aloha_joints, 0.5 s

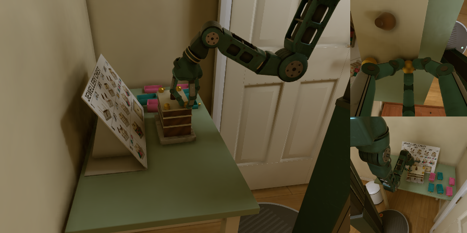R joints -57 7 112 -9 -80 -167, 304 319 951, 0 0 -100, -73 -68 0, 17, tips 0 -17 152, 14 8 152, -14 8 152. Torso joints 787. Base. Camera -321 776 1331, 73 -48 -49, -55 -83 -1
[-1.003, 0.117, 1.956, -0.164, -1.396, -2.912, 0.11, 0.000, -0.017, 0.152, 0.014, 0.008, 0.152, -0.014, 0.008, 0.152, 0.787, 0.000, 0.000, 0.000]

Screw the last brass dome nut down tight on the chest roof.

[-1.037, 0.132, 1.938, -0.293, -1.434, -2.731, 0.00, 0.000, -0.002, 0.146, -0.003, -0.002, 0.142, 0.004, -0.003, 0.141, 0.787, 0.000, 0.000, 0.000]
